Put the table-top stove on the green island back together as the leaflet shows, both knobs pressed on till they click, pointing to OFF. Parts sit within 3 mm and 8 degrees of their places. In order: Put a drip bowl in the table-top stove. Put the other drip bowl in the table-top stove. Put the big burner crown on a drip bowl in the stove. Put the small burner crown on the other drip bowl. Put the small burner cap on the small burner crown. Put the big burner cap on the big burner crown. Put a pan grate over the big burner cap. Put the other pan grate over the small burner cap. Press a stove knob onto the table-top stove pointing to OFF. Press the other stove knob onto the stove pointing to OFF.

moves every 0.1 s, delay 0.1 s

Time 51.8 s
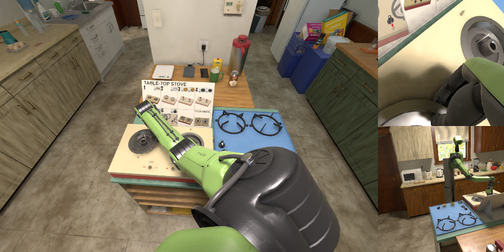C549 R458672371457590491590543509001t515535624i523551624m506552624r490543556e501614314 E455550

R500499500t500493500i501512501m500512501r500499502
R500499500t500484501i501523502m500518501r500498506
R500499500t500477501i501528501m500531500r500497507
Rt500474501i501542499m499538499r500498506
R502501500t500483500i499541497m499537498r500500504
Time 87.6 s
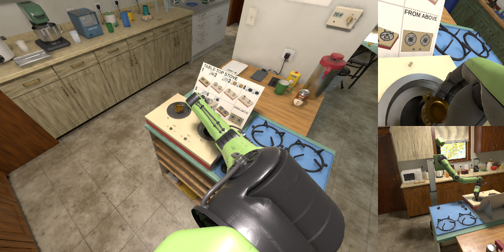C549 R534669390498600499600502500035t515521624i523571626m506570625r490543556e540612323 E455550

R500504499
R500502499
R500501499500500500500
hold
hold
R500502500t501520495i499489497m500492497
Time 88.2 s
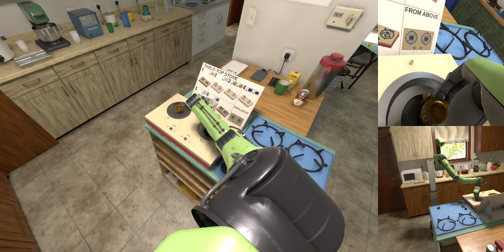C549 R534670390498600499600502500035t515521624i523571626m506570625r490543556e540612323 E455550

R500501500t500501500i500500501m500499500
Rt500499500i500502500m500502500
Rt500498500i500503500m500503500
Rt500497500i499503500m500504500
Rt500493500i500507500m500508500r500499502
Rt500488499i500512499m500512500r500498506
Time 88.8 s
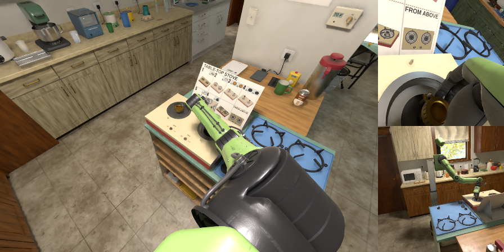C549 R534670390498600499600502500042t515517625i523575626m506573625r490543556e540612323 E455550

Rt500492500i501509500r500498508
Ri501504500
Rt500501500r500499504
Rt500501500
Rr500500502
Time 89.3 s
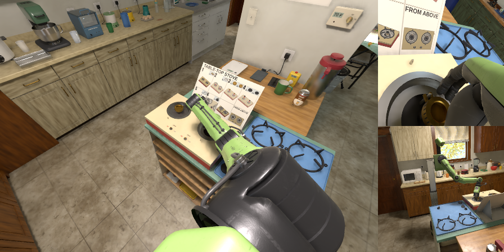C549 R534670390498600499600502500062t515508624i524585626m506585625r490540565e540612323 E455550

hold
R500499500
R500493500
R500482500501499499500
R504479501502495498500
R511483501504490497500
R515487502505486496500
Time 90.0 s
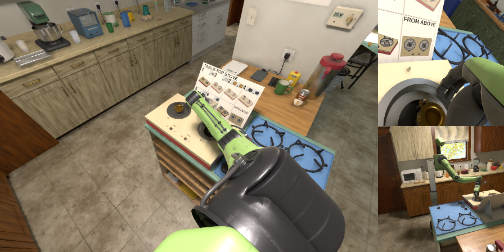C549 R535664390500600501600500503062t515508624i524585626m506585625r490540566e543612323 E455550

R516491504506484496500
R515493505506483496500
R513495505506483496500
R512496505505483496500
R511496506505483496500
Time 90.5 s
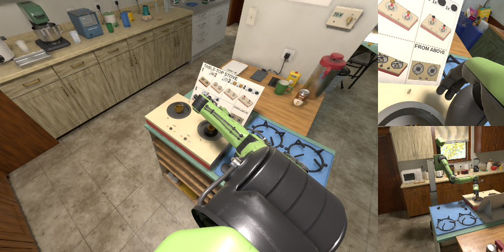C549 R543659393506599512594491532062t515508624i524585626m506585625r490540566e558612317 E455550

R510497506505482496500
R509498506505482496500
R507499506504483496500
R506499506503483496500
R505500506503482496500
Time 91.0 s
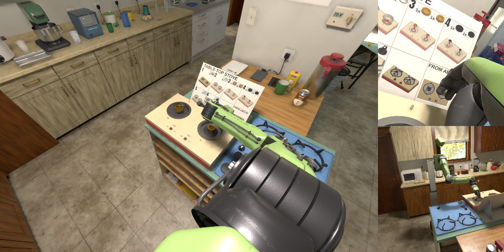C549 R548658397508597523578480559062t515508624i524585626m506585625r490540566e572607313 E455550

R504501505503482497500
R504501505503482497500
R503502504502482497500
R503503504501482497500
R503504503501482498500
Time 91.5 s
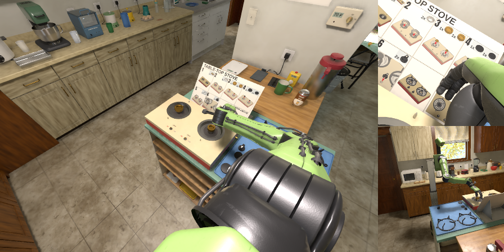C549 R551658400506595530555472579062t515508624i524585626m506585625r490540566e583599311 E455550

R503504502500482498500
R503504501500482498500
R503504500499482498500
R503505499498482499500
R504505497497481499500
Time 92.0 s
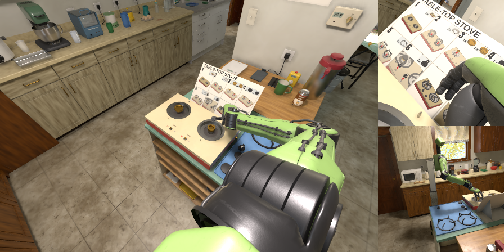C549 R552660401499595531521470593062t515508624i524585626m506585625r490540566e590589312 E455550

R505505496496482499500
R507504495496482499500
R507504494495482500500
R508503492494483500500
R509502490493483500500
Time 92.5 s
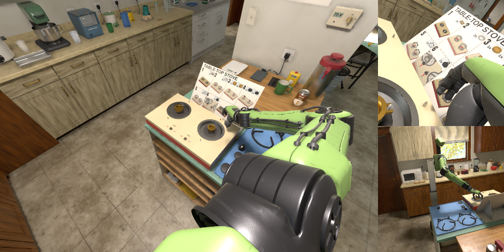C549 R555663399491597522487477596062t515508624i524585626m506585625r490540566e594578315 E455550

R509501489492483500500
R510500487492483500500
R511499485491484500500
R512498483490485499500
R511498481490485499500
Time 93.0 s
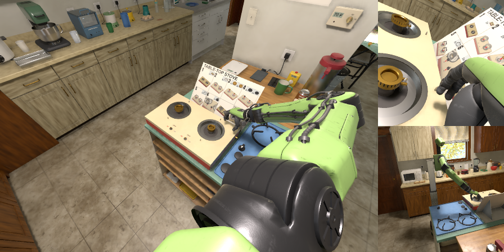C549 R560664392487599504457490590062t515508624i524585626m506585625r490540566e593568319 E455550

R511498479489485499500
R512499476488485499500
R512501471488486498500
R511508466490487497500
R510516459492488497500
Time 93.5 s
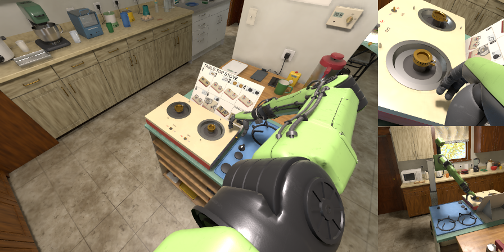C549 R567664379491598481433509574062t515508624i524585626m506585625r490540566e590561324 E455550

R508523460496492496500
R505526467502497496500
R501524477507500496500
R499519487508501496500
R499513493507502497500
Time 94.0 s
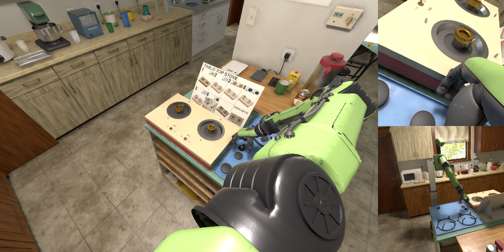C549 R571675360501598479426515566062t515508624i524585626m506585625r490540566e594564319 E455550

R499510497506502498500
R499506499505502499500
R500503500
hold
hold
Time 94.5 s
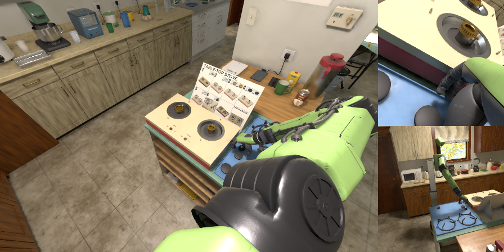C549 R571680359503599488429511569062t515508624i524585626m506585625r490540566e598568313 E455550

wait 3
R500499500
hold
hold
R500502500501503500500
R500505499502506500500
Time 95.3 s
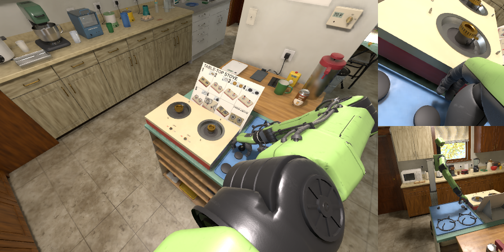C549 R571680359503599488429511569062t515508624i524585626m506585625r490540566e598568314 E455550

R499507498502509499500
R499509498503512498500
R499508499502513498500
R500506499501514499500
R500505500501513499500
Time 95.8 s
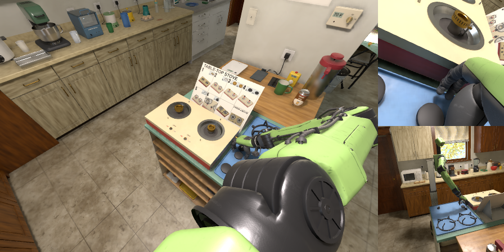C549 R571684359503600491443509582062t515508624i524585626m506585625r490540566e600572309 E455550

R499504500501512500500
R500506500502508500500
R500509499503504501500
R500509499504502501500
R500508499
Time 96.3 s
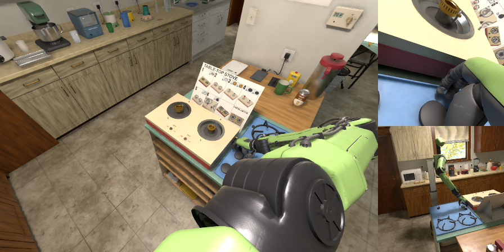C549 R571687359502600494458506591062t515508624i524585626m506585625r490540566e601578304 E455550

R500505500502500500500
hold
hold
hold
Rt500504500i500497500m500496500
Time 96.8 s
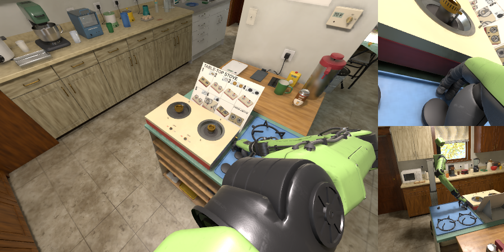C549 R571690359501600497459504591062t515508624i524585626m506585625r490540566e601582301 E455550

Rt500505500m500495500
Ri500496500m500495500
Rt500504500i500496500m500495500
Rt500504500i500496500m500495500
Rt500504500i500495500m500495500
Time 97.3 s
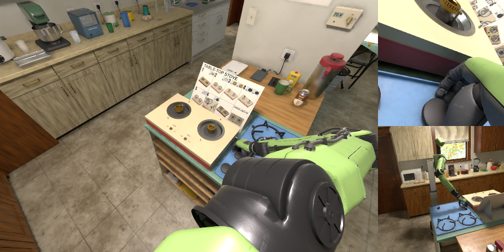C549 R571690359501600497459503591051t515514624i524580626m506578625r490540566e601582301 E455550

Rt500504500i500494500m500495500
Rt500504500i500494500m500495500
Rt500499500i500494500m500495500
Rt500501500i500498500m500499500
Rt501515497i499493498m500494498r500500499
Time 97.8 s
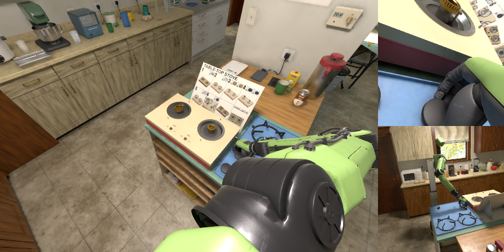C549 R571690359501600497459503591042t515515625i524572626m506572626r490540566e601582301 E455550

Rt502530493i498488497m500489496r500500497
Rt503539488i498482495m500484494
Rt503536488r500500497
Rt504537487i498480494m500481493r500500497
hold
